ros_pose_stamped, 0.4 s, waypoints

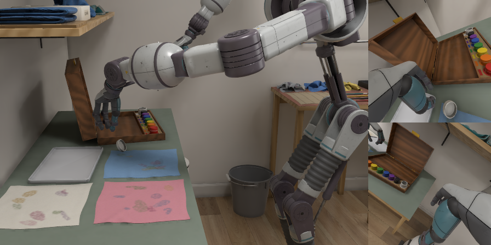R 518 -528 211, -1 0 -100, 100 9 0, 62, tips 21 2 153, 21 114 155, 8 55 93. L 835 112 100, 1 1 -100, -62 79 0, 22, tips 22 -39 151, 30 -79 153, 6 -83 153. Base. Camera 712 1601 553, -10 -95 -29, -99 11 0
right_pose: {position: {x: 0.5183, y: -0.5279, z: 0.2106}, orientation: {x: -0.676, y: -0.737, z: 0.001, w: 0.002}}
right_gripper: {position: 0.0619}
right_thumb: {thumb_x: 0.0210, thumb_y: 0.0020, thumb_z: 0.1534}
right_index: {index_x: 0.0213, index_y: 0.1138, index_z: 0.1547}
right_middle: {middle_x: 0.0085, middle_y: 0.0546, middle_z: 0.0930}
left_pose: {position: {x: 0.8350, y: 0.1120, z: 0.1002}, orientation: {x: -0.326, y: 0.945, z: 0.004, w: 0.005}}
left_gripper: {position: 0.0216}
left_thumb: {thumb_x: 0.0222, thumb_y: -0.0393, thumb_z: 0.1513}
left_index: {index_x: 0.0298, index_y: -0.0794, index_z: 0.1533}
left_middle: {middle_x: 0.0056, middle_y: -0.0831, middle_z: 0.1533}
base: {forward: 0.0000, left: 0.0000, turn_left: 0.000}

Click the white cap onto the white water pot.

right_pose: {position: {x: 0.5185, y: -0.5283, z: 0.2098}, orientation: {x: -0.676, y: -0.737, z: 0.002, w: 0.003}}
right_thumb: {thumb_x: 0.0214, thumb_y: 0.0014, thumb_z: 0.1533}
right_index: {index_x: 0.0213, index_y: 0.1145, index_z: 0.1546}
right_middle: {middle_x: 0.0085, middle_y: 0.0547, middle_z: 0.0932}
left_pose: {position: {x: 0.7992, y: 0.0748, z: 0.1041}, orientation: {x: -0.383, y: 0.924, z: 0.001, w: -0.001}}
left_gripper: {position: 0.0199}
left_thumb: {thumb_x: 0.0210, thumb_y: -0.0392, thumb_z: 0.1534}
left_index: {index_x: 0.0297, index_y: -0.0771, index_z: 0.1551}
left_middle: {middle_x: 0.0057, middle_y: -0.0787, middle_z: 0.1546}
